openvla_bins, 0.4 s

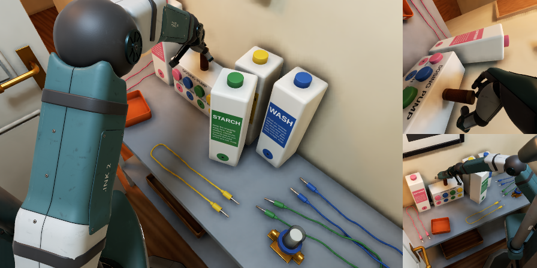R 16 -266 874, 54 31 78, -38 -74 55, 31, tips 16 15 108, 16 78 107, 6 44 73. Base. Camera 760, -1 -60 -80

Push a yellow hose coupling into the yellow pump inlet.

121 120 107 128 127 126 81 128 128 128 128 128 128 128 128 129 128 128 128
